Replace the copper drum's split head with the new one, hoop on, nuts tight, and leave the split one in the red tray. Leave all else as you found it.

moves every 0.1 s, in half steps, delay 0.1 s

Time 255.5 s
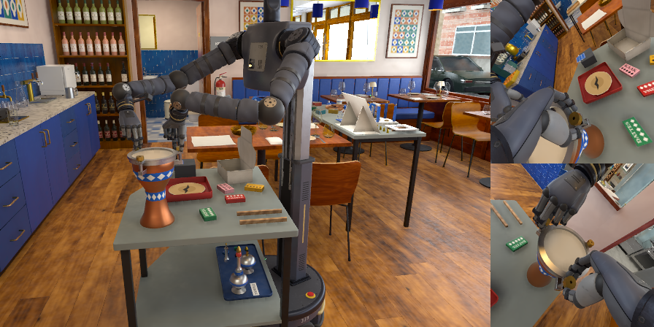C517 R393591605500600500549500413021t515528624i523564625m507564625r490543556l478541551e422537689 L437591597500600500544500410032t516477624i524430625m506430625r491460566l478461560e521550557

Rt500505499m500498499l501500500
Rr500499501l501500501 Lt499498500i500501500m500502500
Rt501512497i499494498m500495498r500499502l501499502 Lt500494500i500504500m500505500
Rt502520494i499491497m499491496 Lt500494500m500505500
Rt502524492i499488496m499489495r499500500l500501500 Li500504500
Rr500501498l500501499 Lt500494499i500501500m500502499r499499499l501500499
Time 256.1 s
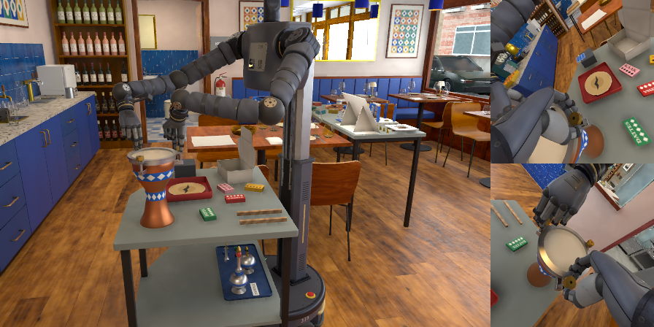C517 R393591605500600500549500413020t515529624i523563625m506564625r490542558l479540553e422537689 L437591597500600500544500410024t515473625i524434625m506434626r491460566l478461560e521550557

Rm500489496 Lt501486495i499505498m500506497r499500498l501500497
Rl500500499 Lt502481493i499508497m500508496r500500497
Rm500490496 L501500501t501484495i499507498m500507497r500500497l501500497
Rt502521493i498489497 Lt502482495i499509498m500509497r500500497l501500497
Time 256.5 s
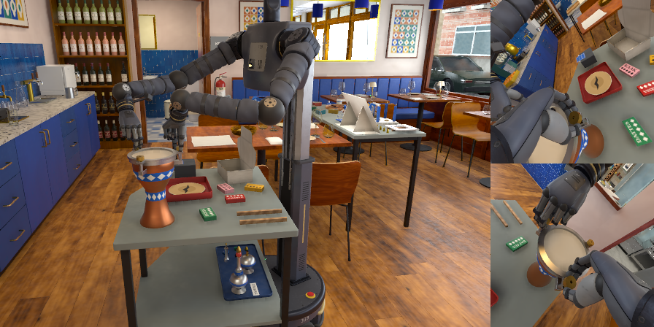C517 R393591605500600500549500413019t515529624i524563625m506563625r490543557l478541551e422537689 L437591597500600500544500410020t515470624i524434625m506436625r490460564l479461557e521550557

R501500501500516500500 Lt502483495r500500497
R501500501500538500500t502519494i498490497m500491497 Lt502486496i499507498m500507498r500500497l500500498
R501500501500564500500t502518494i498491497m500492497 Lt501488497m499506498r500500497l500500498
R501500501500584500500t504517495i498492497e518542559 Lt501490497i499506498m499505498l500500498
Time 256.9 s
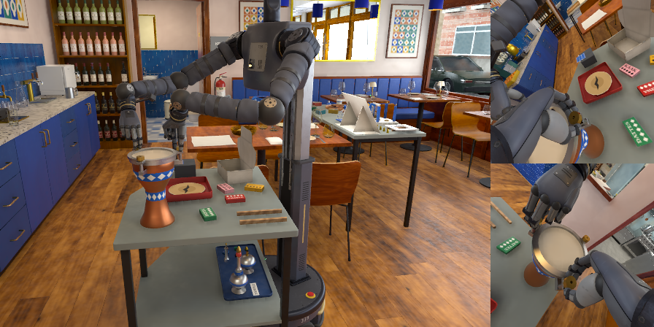C517 R393591605500600501525501403019t511529624i524562625m507564625r490543556l478541551e422540696 L437591597500600500544500410020t515470624i524434625m506436625r490460560l479461554e521550557

R501500501499586501500t507516496i498493498e531554542 Lt501491498i499505499r500499498l500499498
R497500500499574501500t511515496 Lm500504499
R501498499500552500500t506508499i499496499m500495499 Lt501495499i499502500m500502500
R504498499500526500500t500501500i500499500m500502501 Lt500499500i500500499m500499500r500501501l500501501
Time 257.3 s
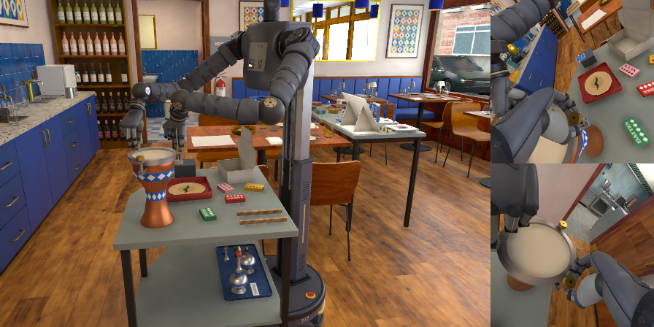C517 R392591606499600500473500404018t509530624i524564625m507561624r490543556l478541551e427548703 L437591597500600500544500410021t515471624i524435625m506436625r490460558l479460552e521550557

Rt500499500i500500499m500505501 Lt500501500i500498500m500498500
Rt501498500i500502500m500506501 Lt500502500i500497500m500497500
Rt501496500i500503500m500506500 Lt500503499i500496500m500496500
Rt503495500i500506500m500506500r500499502l500500501 Lt500503500m500496500
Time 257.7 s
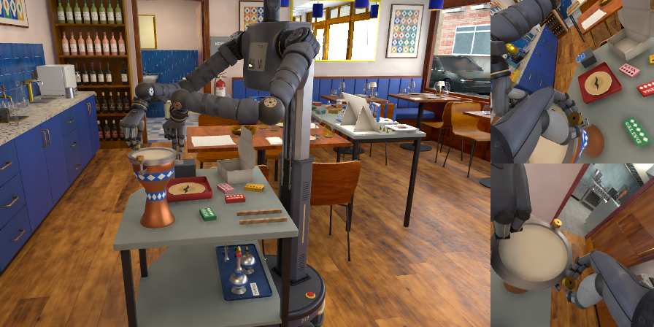C517 R393591606500600500470500405025t508526624i524566625m507567626r490543556l478541551e427548703 L437591597500600500544500410027t515474624i524432625m506433625r491461559l478461553e521550557

Rt505495500 Lt500503500i500499500m500497500
Rt505497500r500498506l501498505 Li500499500m500498500r500500504l500500502
Rt504499500i499501500l501499503 Lm500498500r500500503
Rl501498505 Lt500501500l500499504
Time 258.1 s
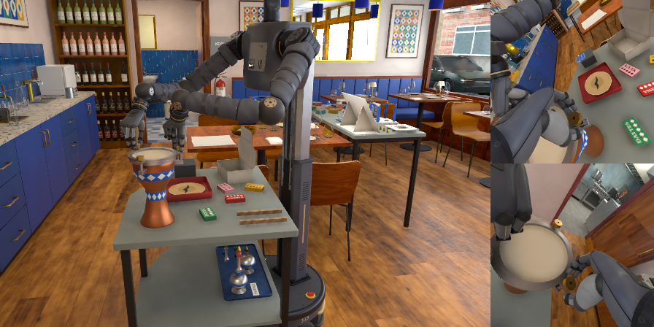C517 R393591605500600500470500405034t513522624i524571625m507572626r490541562l479540555e427548703 L437591597500600500544500410032t515477624i524430625m506430625r491461561l478461555e521550557

Rt502500501r500500502l500499504 Li500499501r500500502l500500503
R500500500r500500502 Lm501500500l500500503
Ri500501500r500500502 Lr500500502
Rr500500502 Lr500500502l501500502
hold
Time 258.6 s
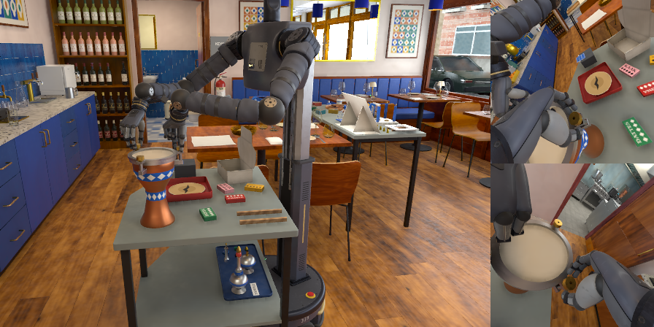C517 R393591605500600500470500405035t515522625i524571625m507572626r490541565l478539559e427548703 L437591597500600500544500410034t515477624i524429626m507429625r491461564l478461559e521550557

R500492500r500499501 L500492500r500499501
R500476500 L500476500r500499501
R494462505t500498500i500502501m500502500 L509462492t500502500i500498500m500498500
R481458515 L524456476
R466456523i500501500 L542456457
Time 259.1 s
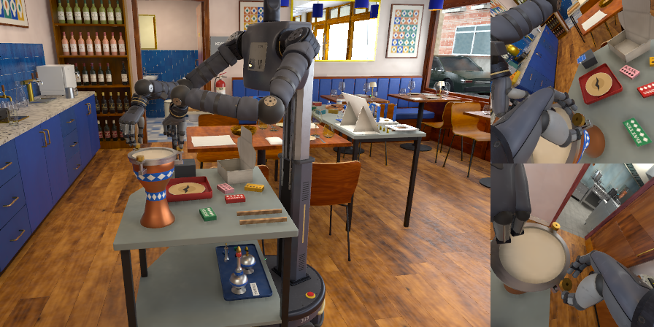C517 R392586606500600500470500405037t515521625i524573626m507573626r490540566l478539559e425546704 L438586596500600500544500410035t514478624i524428626m507428625r491460566l479461560e522547554

R453456532 L558456439
R449458536 L565458432
R449460536 L562460435
R459468529 L552468447
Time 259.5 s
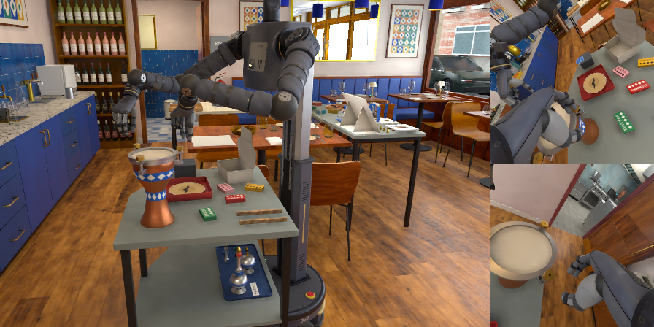C517 R382576613500600500470500405038t515520625i524573625m507574626r490540566l478539559e421541707 L450576583500600500544500410037t514479624i524427626m507427625r491460566l479461560e535543546

R471478521 L536480465
R482488513 L519488480
R490494507 L509494489
L503498494
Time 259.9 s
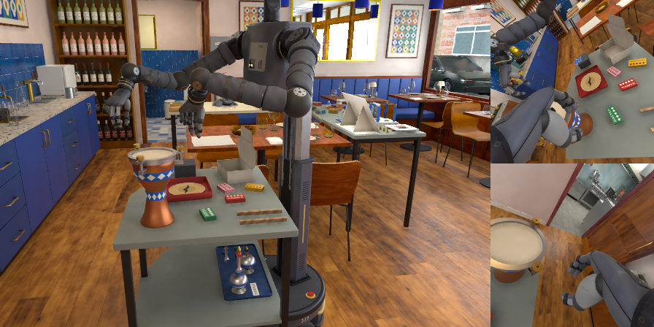C517 R376572617500600500470500405038t515520625i524573625m507574626r490540566l478539559e420538708 L457572576500600500544500410037t514479624i524427626m507427625r491460566l479461560e541540543

hold
hold
hold
hold
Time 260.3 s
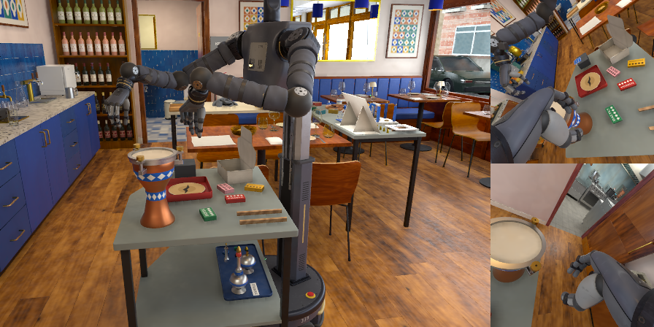C517 R376572617500600500470500405038t515520625i524573625m507574626r490540566l478539559e420538708 L457572576500600500544500410037t514479624i524427626m507427625r491460566l479461560e541540543

hold
hold
hold
hold
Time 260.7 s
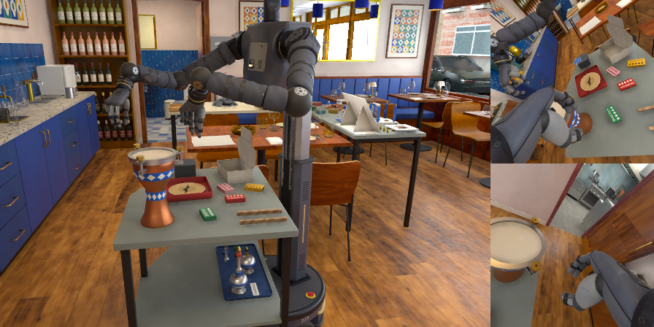C517 R376572617500600500470500405038t515520625i524573625m507574626r490540566l478539559e420538708 L457572576500600500544500410037t514479624i524427626m507427625r491460566l479461560e541540543

hold
hold
hold
hold
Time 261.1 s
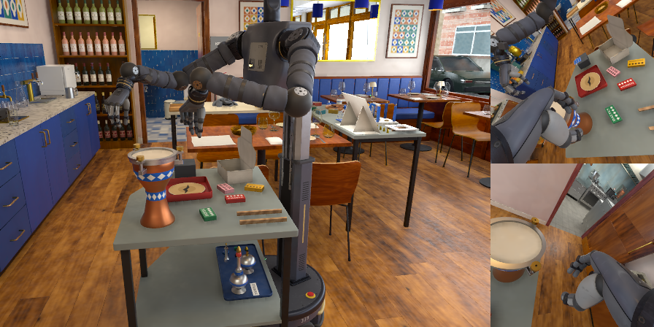C517 R376572617500600500470500405038t515520625i524573625m507574626r490540566l478539559e420538708 L457572576500600500544500410037t514479624i524427626m507427625r491460566l479461560e541540543

done
